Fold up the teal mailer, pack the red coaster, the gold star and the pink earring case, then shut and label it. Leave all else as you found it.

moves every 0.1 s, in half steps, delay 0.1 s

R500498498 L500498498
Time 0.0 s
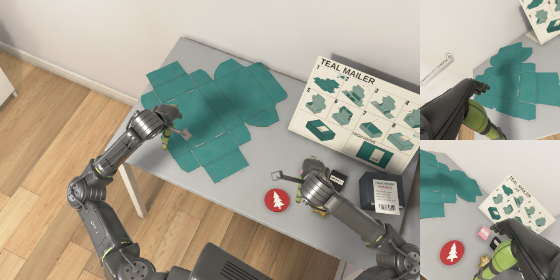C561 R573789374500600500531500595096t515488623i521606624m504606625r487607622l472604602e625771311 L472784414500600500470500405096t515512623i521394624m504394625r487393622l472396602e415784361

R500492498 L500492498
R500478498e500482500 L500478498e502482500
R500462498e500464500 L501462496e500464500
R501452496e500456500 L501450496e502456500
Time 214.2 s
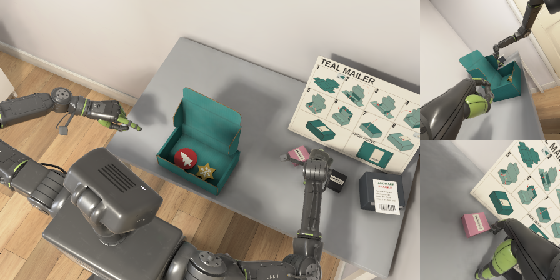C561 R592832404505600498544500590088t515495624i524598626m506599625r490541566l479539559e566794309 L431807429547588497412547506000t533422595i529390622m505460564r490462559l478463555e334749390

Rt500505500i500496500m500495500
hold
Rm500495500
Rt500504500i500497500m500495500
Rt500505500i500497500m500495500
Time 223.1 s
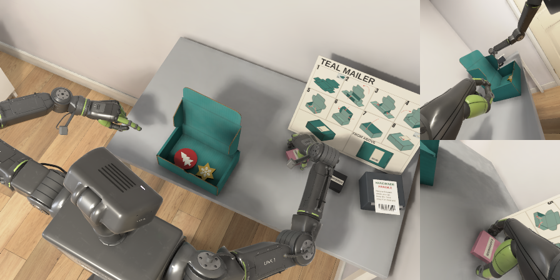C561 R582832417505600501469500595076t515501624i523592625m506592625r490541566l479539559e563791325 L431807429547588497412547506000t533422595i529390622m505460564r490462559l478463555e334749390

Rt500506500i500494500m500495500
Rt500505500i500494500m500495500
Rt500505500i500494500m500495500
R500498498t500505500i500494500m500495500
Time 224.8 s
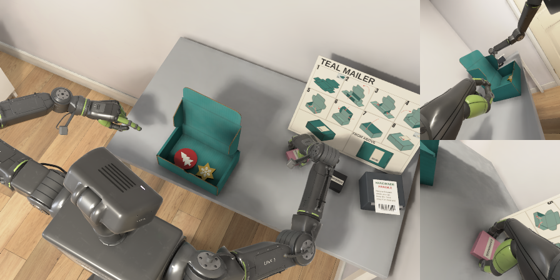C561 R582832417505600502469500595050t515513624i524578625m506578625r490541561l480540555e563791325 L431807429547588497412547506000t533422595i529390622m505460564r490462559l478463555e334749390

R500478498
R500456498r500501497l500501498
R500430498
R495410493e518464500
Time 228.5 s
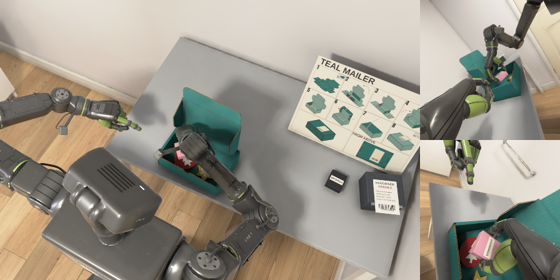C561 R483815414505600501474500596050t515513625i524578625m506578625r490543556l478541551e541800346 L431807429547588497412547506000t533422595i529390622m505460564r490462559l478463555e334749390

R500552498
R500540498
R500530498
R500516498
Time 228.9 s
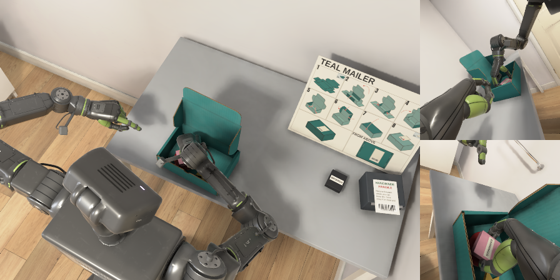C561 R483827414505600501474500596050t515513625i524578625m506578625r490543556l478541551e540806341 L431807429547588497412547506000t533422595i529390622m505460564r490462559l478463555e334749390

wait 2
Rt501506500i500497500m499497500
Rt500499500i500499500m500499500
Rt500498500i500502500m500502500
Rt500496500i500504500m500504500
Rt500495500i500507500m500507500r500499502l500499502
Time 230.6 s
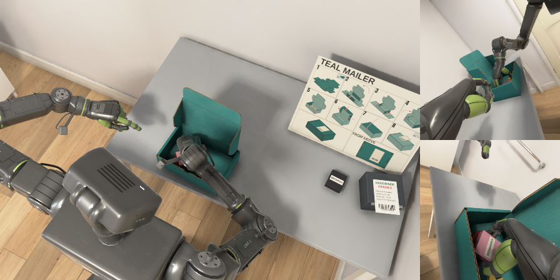C561 R483829414505600501474500596064t515508625i524587625m506585625r490540564l479539558e540806340 L431807429547588497412547506000t533422595i529390622m505460564r490462559l478463555e334749390

R500436498i500499500l500500501
R500412498
R510412484500496500500
R526434459500490500500
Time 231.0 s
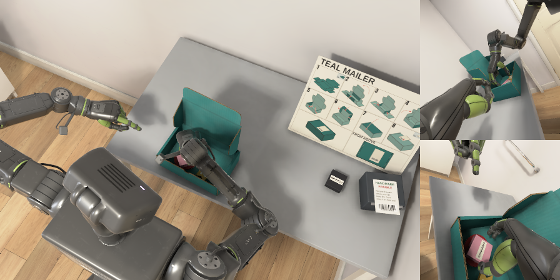C561 R484817414505600501474500596062t515508625i524585625m506585625r490540566l478539559e541802345 L431807429547588497412547506000t533422595i529390622m505460564r490462559l478463555e334749390

R543460438500488500500
R554482424500486500500
R560494417498486500500
R563496420
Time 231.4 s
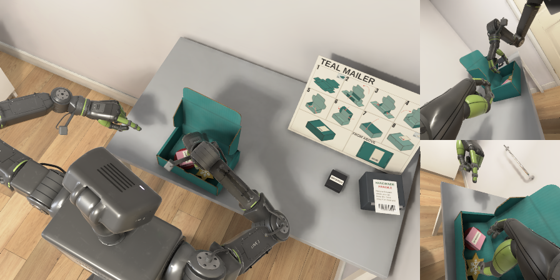C561 R492807402505600502465499594062t515508625i524585625m506585625r490540566l478539560e550799338 L431807429547588497412547506000t533422595i529390622m505460564r490462559l478463555e334749390

R566496425502496502500
R570496426503498503500
R571500432508496508500
R568504446517492514500
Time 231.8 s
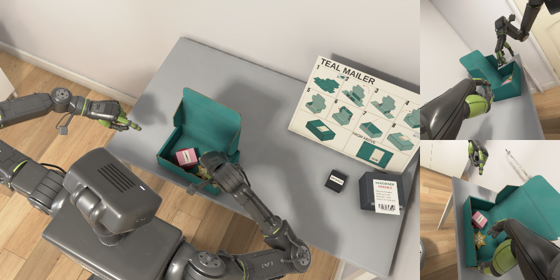C561 R506806385504600504462498592062t515508625i524585625m506585625r490540566l478539560e562797316 L431807429547588497412547506000t533422595i529390622m505460564r490462559l478463555e334749390

R563508459525488516500
R554508469527488518500e516436348
R549508474527488518500
R546510478527488518500
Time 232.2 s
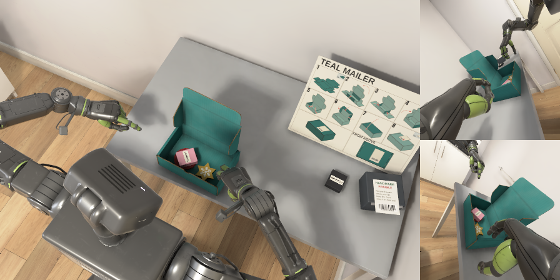C561 R519808376491598520456478587062t515508625i524585625m506585625r490540566l478539560e568788282 L431806429547588497412547506000t533422595i529390622m505460564r490462559l478463555e334749390

R545510482527490518500e499422422
R547508484527492518500e487462442
R540508487522492513500e480502461
R520504492511496507500
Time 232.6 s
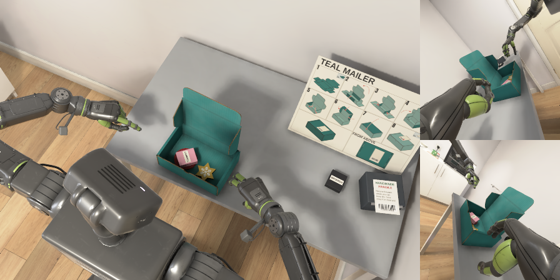C561 R529809372476589538454455576062t515508625i524585625m506585625r490540566l478539560e568773263 L431806429547588497412547506000t533422595i529390622m505460564r490462559l478463555e334749390

hold
R498500500
hold
B497501499
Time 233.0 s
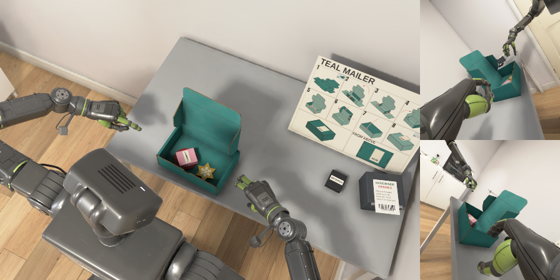C561 R531810372473587542454450573062t515508625i524585625m506585625r490540566l478539560e566774261 L431806429547588497412547506000t533422595i529390622m505460564r490462559l478463555e334749390

B487504498
B473509495
B462513493
R490492490502500498500 B460514493
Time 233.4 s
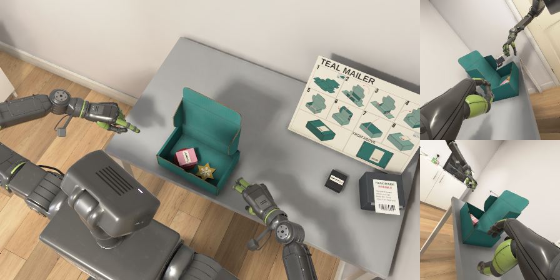C561 R528811368473587542454451574062t515508625i524585625m506585625r490540566l478539560e561774256 L429807426546588496412547507000t533422595i529390622m505460564r490462559l478463555e330749387

B467511494
B481506497
hold
hold
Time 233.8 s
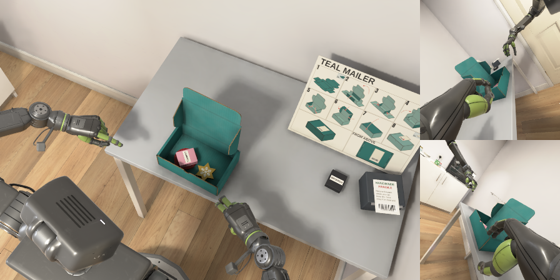C561 R516809354475587544455450574062t515508625i524585625m506585625r490540566l478539560e549775244 L417806414548588497413548509000t533422595i529390622m505460564r490462559l478463555e321749379

hold
hold
hold
hold
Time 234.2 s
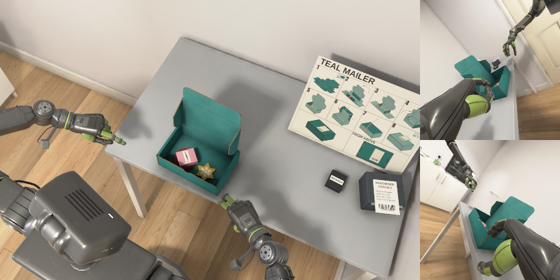C561 R518810356474587543456450574062t515508625i524585625m506585625r490540566l478539560e550774244 L419807416547588496412547508000t533422595i529390622m505460564r490462559l478463555e321749379

hold
hold
hold
Rt507503501i500505500m500501500
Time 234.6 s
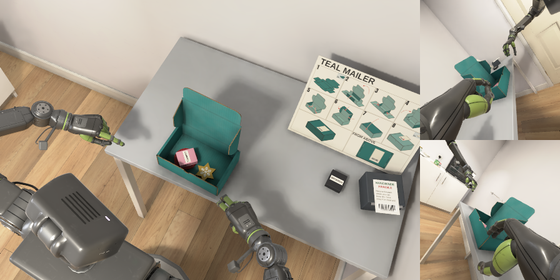C561 R517810355474587543455450574062t515508625i524585625m506585625r490540566l478539560e550774244 L418806415547588496412547508000t533422595i529390622m505460564r490462559l478463555e321749379

Rt534521498i501520497m500511501r500499508l500500502
Rt553546484i502536490m500533499r498512538l499501517
Rt548566466i502544479m499554487r493557553l492526542
Rt514573454i501534480m498553477r493599525l483570533
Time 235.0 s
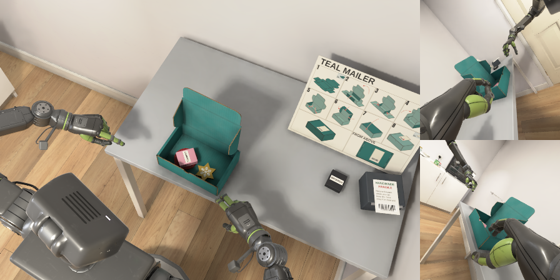C561 R517810355474587543455450574061t548526623i525605623m506599627r490539579l478538564e550774244 L418806415547588496412547508000t533422595i529390622m505460564r490462559l478463555e321749379

Rt490554463i501519486m498529483r494591494l483578509
Rt484529480i500509492m499511491r498551478l488554488
Rt488511493i500505495m500506494r500514489l497520488
Rt493504499i500504495r500505495l499507494
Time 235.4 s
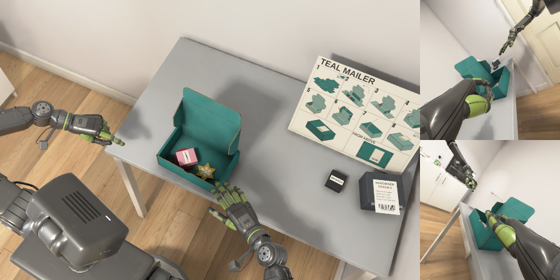C561 R517810355474587543455450574029t562600576i526639602m504648607r482640602l461614593e550774244 L418806415547588496412547508000t533422595i529390622m505460564r490462559l478463555e321749379

R503502503500498500500l499505495 L507488506501500504500
R508508508502492500500i500500499 L517468514502500509500
R512512511504488501500i500499500 L522456519502498511500
R511512513503488503500i500499500 L525454524504496511500
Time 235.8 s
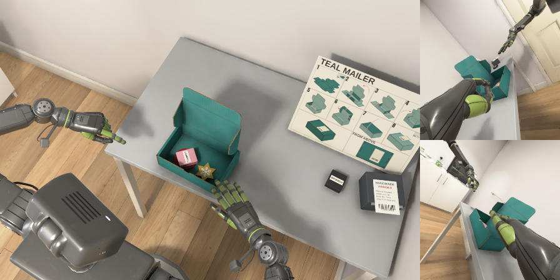C561 R518811356473586543453450573028t556604575i526641601m505653602r482645598l460622586e549778245 L420803417544590497411544509000t533422595i529390622m505460564r490462559l478463555e321753379

R511512513503486503500i501504495 L527452527503496513500
R513514515504486501500 L530448529503496515500
R513516515504486501500 L532444530505496515500
R516518518506482501500 L538434533506496518500
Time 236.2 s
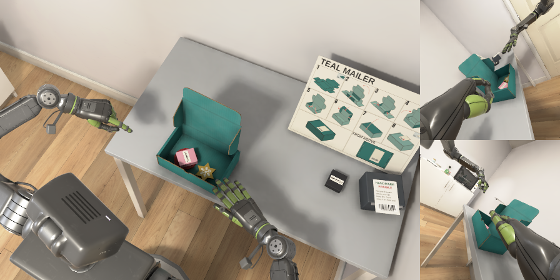C561 R521814359468585542447447566028t555604575i526640601m505653602r482645597l460623586e547788250 L425793423536593500407536507000t533422595i529390622m505460564r490462559l478463555e327770384

R518520521506480501500i500499500 L542424538506494520500
R520522521505478503500i500503496 L551418538505494522500
R520522521505478503500 L556418535505494522500
R519520523508478502500 L566424523508492520500
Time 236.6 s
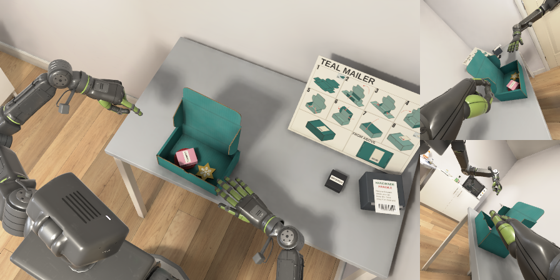C561 R524818364460582540439443555028t555604575i526639603m505653602r482645597l460623586e546797261 L434778431521598504402521504000t533422595i529390622m505460564r490462559l478463555e345773400

R519520523508478502500 L576432507509492516500
R513524524506478501500 L583440496509492514500
R504526526504480501500i500499500 L588446491508490512500
R486524526504486501500i500503496 L591452488508490510500
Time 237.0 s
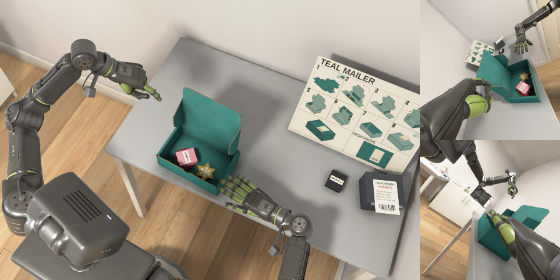C561 R528824369452579537431440541029t555604575i526641600m505653602r482645597l460623586e545803274 L450764434507599509400508499000t533422595i529390622m505460564r490462559l478463555e369764412

R470520524 L591458488506492510500
R462516522 L593470488504494509500
R461516520i501503496 L597482487503494507500
R468522513i500499500e491510510 L599492488503496505500
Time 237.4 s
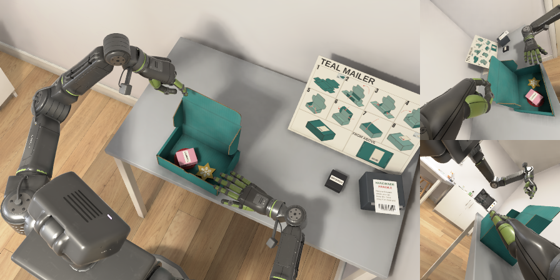C561 R523829375449579535429439535029t555604575i526641600m505653602r482645597l460623586e542806282 L471755432498599513400499493000t533422595i529390622m505460564r490462559l478463555e391754415

R482526508i501503496 L599498490502498502500
R493524503 L599504490502498502500
R496520499 L595510489502496502500
R498518498i500503496l500501499 L575532484
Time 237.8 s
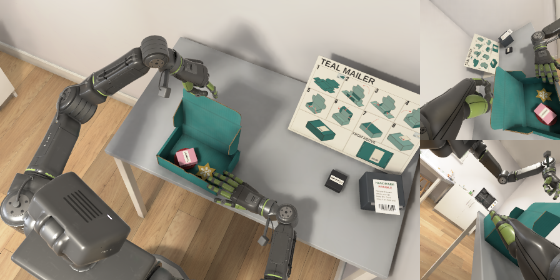C561 R519834377449579535429439535028t555604575i526640601m505653602r482645597l460623585e540808284 L493755430494599513401495490000t533422595i529390622m505460564r490462559l478463555e411747412

R497518497i500499500l500500499 L552554481
R496516499i500503496m500500499l501499501 L513546468502500498500e495528503
Rm500499501 L481520448506502499500
R497512497m500497503r500498503l501497504 L463506436513502499500
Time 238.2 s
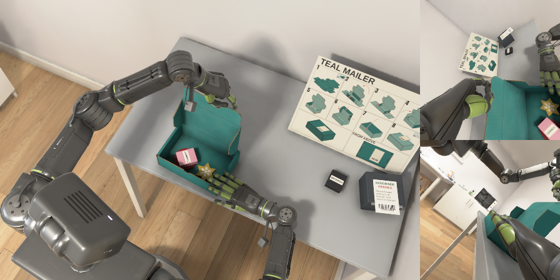C561 R519836377449578537430437534029t555604575i526639603m504656599r482647595l459626581e539809284 L505763425492599514401494488000t533422595i529390622m505460564r490462559l478463555e419750409

Rr500497503l501496504 L460506431514500501500
Ri500499500m500497504l501496505 L460510431512500503500
Ri500502497r501496504l501495505 L462518434508502502500
Rm500498503l501495505 L461526436
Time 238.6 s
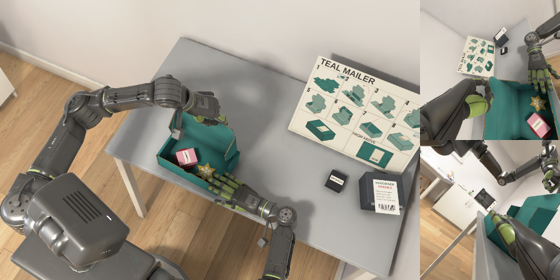C561 R519836377449577537430437534028t555604575i526639602m504654601r482645597l460626582e539810284 L496766409492597525401495488000t533422595i528389621m505460564r490462559l478463555e411754412

Rr501497504l501495505 L463530438
Ri501504495m500497504r500498503l501495504 L466536443
Rm500497503r500498503 L469540448i501502500
Rm500498503r500498502l501497502 L470544450
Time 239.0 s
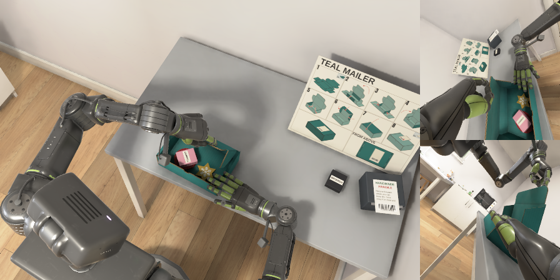C561 R519836377449577538430437534029t555604575i526640601m504654601r483645598l460625583e539810284 L489772397493596526401495489000t533422595i528389621m505460564r490462559l478463555e409758413

Rm500496504l501497502 L473546455
Rl501496503 L482532469i501502501
Ri500499500m500497503 Li501503501
Ri500503496m501496504r501497504l501496505
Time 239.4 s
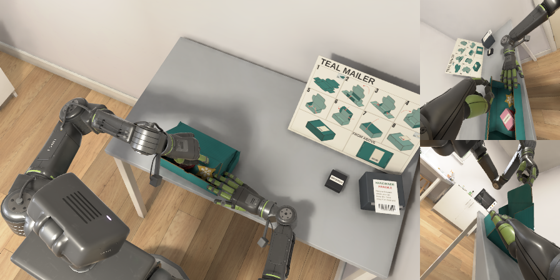C561 R519836377448577537430437534029t555604575i527641601m504654601r482645597l460625581e539810285 L484781388492596525401495489000t533422595i529389621m505460564r490462559l478463555e407764412

Rl501496506 L498498500
Rl501495507 L496500499
Rm500496505 L492518492
Ri500499500r500496505l501495507 L488540483i500503501
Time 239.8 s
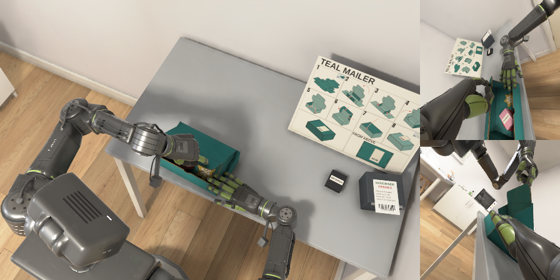C561 R519836377448577537430437534028t555604575i526641601m505652602r483646596l460625581e539810285 L484781388492596525401495489000t533422595i529390621m505460564r490462559l478463555e407764412

Ri500503496m500497504 L489554485
Rm500498503l501495507 L495562495i501503502
Rm501498502l501494507 L502564509i501504502
Rr499498502l502493507 L510562521i501503502e484526496
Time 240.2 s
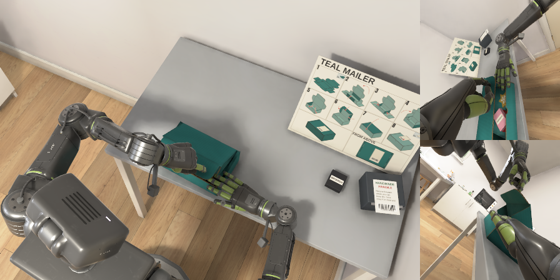C561 R518836377449577537430437534028t555604575i526640601m504653603r483644598l459624583e539810285 L483791385493597525401496489000t533422595i529390621m505460564r490462559l478463555e404770412

Rm501498502l502493507 L514552530
Ri500499500l502493508 L516542537i501502501
Ri501503496l502493508 L512526527i499501500
Rr500498502l502493508 L505510513i498502500
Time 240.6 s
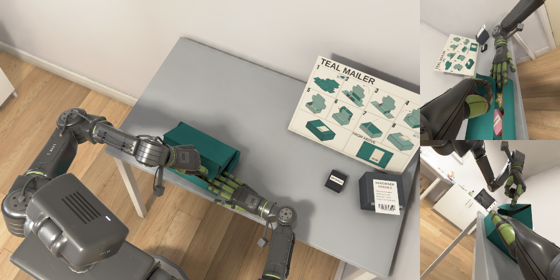C561 R519836377449577537430437534028t555604575i526640601m504653603r482644598l460624583e539809284 L486801391493597525401495490000t533422595i531393623m505460564r490462559l478463555e401775411

Rl502492509 L501502506i498500500
Ri500503496 Li497498499
Ri500499500 Li497496499
Ri500503496m501499501 Li497496499
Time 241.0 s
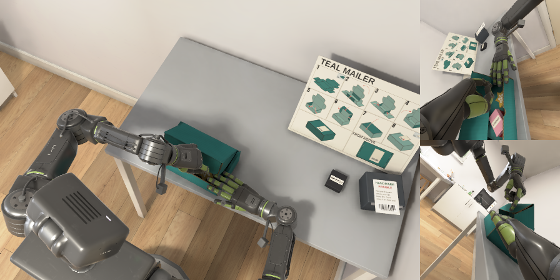C561 R519836377449577538430437534028t555604575i527641600m504653603r482644598l460624584e539809284 L486803392492596525401495490000t533422595i530394623m505460564r490462559l478463555e401776411

Rr500499501 Li497496499
L500498502
L495472495i498497498
Ri500499500l502491509 L491438486i499497498
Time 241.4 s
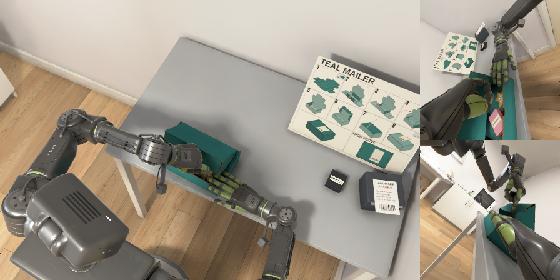C561 R519836377449577538430437534028t555604575i526641600m504653602r482644598l460624583e539810284 L486803392492596525401495490000t533422595i528391622m505460564r490462559l478463555e401776411

Ri500502497 L496416491i501499499
Rl502490510 L506410510i502501501
Ri501505494m501500501r500499501l502489511 L513408525
L516408530
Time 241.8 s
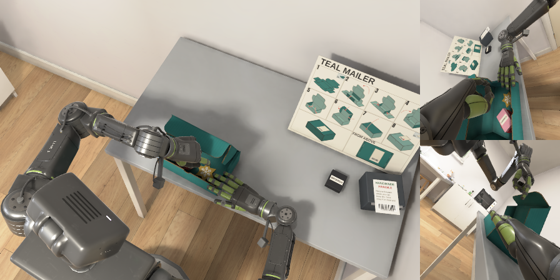C561 R519836377449577538430437533028t555604575i526640602m505653602r482644598l460624583e539810284 L486787391492596525401495489000t533422595i528389621m505460564r490462559l478463555e405767412

Rm500499501 L517408533
Ri500499500m500497504r500499501 L517410533
Rm500495505r500500501l502489511 L511440523
Rm500494506r500501499
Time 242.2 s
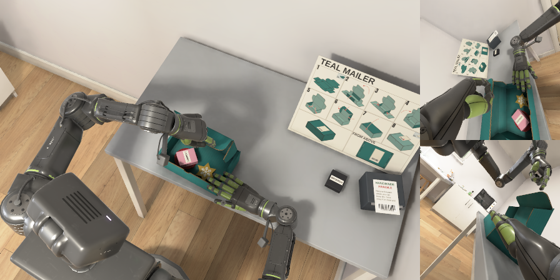C561 R519836377448577538430437533029t555604575i527641600m505655600r482644598l460623585e539809284 L490767398492597525401494489000t533422595i529390622m505460564r490462559l478463555e410755412

Ri500505494m500496503
Rm500499500r500500499 L498500500
Rr501500500 L498498500
Rm500499501r500501500l503488511
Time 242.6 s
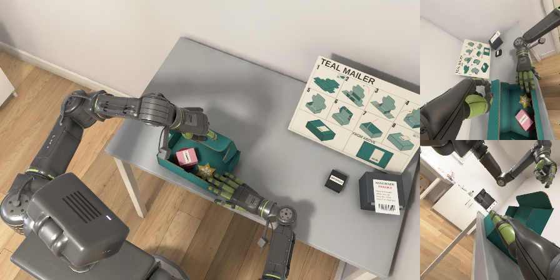C561 R519836378449577538430437533027t555604575i526640601m505651604r482645597l460624584e539810284 L490764399492596525401495489000t533422595i529390622m505460564r490462559l478463555e411753412

Ri500499500
Ri501503496m500501500r500499501 L496498499
Rl502488512
Rm500502498l502488512
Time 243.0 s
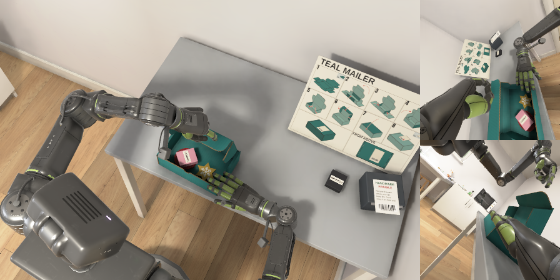C561 R519836378449577538430437533026t555604575i526639602m505651604r482647596l460623584e539810284 L490764399492596525401495489000t533422595i529390622m505460564r490462559l478463555e411753412

Rm500501499
Ri500499500l502487512
Ri500503497 Lt500501501
Lt499512512i498501500m500501508r500501502
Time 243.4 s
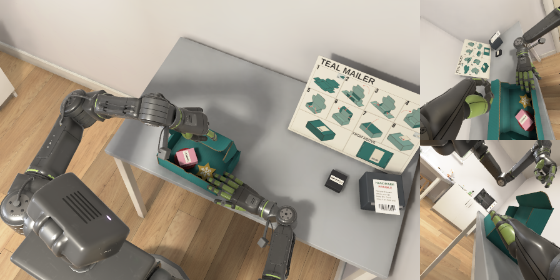C561 R519836378449577538430437533028t555604575i527639602m505654601r482645597l460623584e539810284 L490764399492596525401495489000t533422595i529390622m505460564r490462559l478463555e410753412

Rl503487512 Lt495540529i495502502m500494535r500503521l502505508
Ri500500499 Lt489568530i494504503m499469555r498483552l500497536
Ri500500499l503486512 Lt486573517i494504502m498436550r497447559l496466553
Ri500500499 Lt487553502i497503501m499440527r497430539l491434539
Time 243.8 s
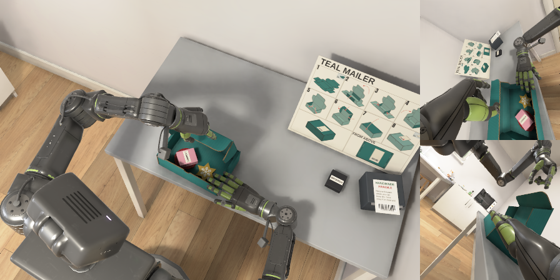C561 R519836378449577538430437533029t555604575i527641600m505654601r483645597l460623584e539810284 L490764399492596525401495489036t526470626i523393624m504446611r489460597l481466578e410753412

Ri500503496 Lt492529495r499452512l493437512
Rl503486513 Lm500486499r500480499l499468496
Lr500491498l501489495
Rl503485513 Lr500493499l501494497
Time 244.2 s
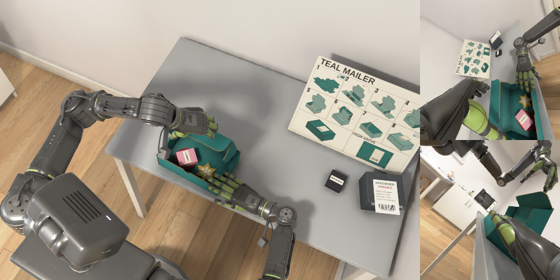C561 R519836378449577538430437533028t555604575i526640601m505654601r483645597l460623584e539810284 L490764399492596525401495489096t516511623i521394624m504395626r487400622l472404606e410753412

Rl503486513
Ll500496498
hold
hold
Rl502485513
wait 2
Rl503485513
hold
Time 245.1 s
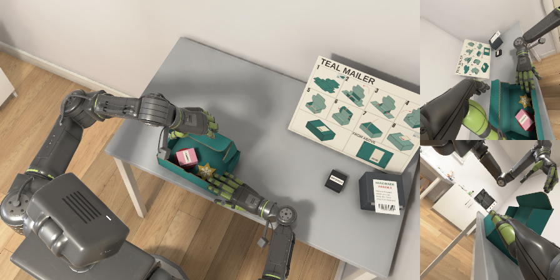C561 R519836378449577538430437533028t555604575i526640601m505654602r483645597l460623585e539810284 L490764399492596525401495489096t515512623i521394624m504393625r487393621l472396602e410753412

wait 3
Rl503486513
hold
hold
R504496493l503485514 L504498501501498486500t500490502i500508502m500506500r500506500l500504502
R513476489 L507496504502496474500t500482502i500516501m500512500r500512500l500509505
R536468476l503486512 L509496504501496469500m500512500r500512500l500510505
R559470466492502498500l502489508 L509498504501496467500t499488500i500510500m500512500r500512500l500511504
